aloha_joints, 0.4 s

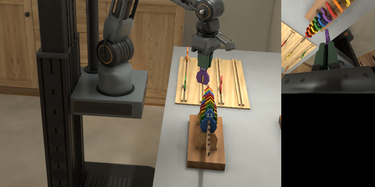R joints 36 9 95 0 77 -1, 396 -245 277, -1 1 -100, -57 -82 0, 6. Torso joints 397. Base. Camera 299 -1675 888, -7 89 -46, 100 9 2
[0.632, 0.150, 1.661, 0.004, 1.341, -0.021, 0.06, 0.397, 0.000, 0.000, 0.000]

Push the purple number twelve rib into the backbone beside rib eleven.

[0.762, 0.280, 1.479, -0.003, 1.385, -0.412, 0.00, 0.397, 0.000, 0.000, 0.000]
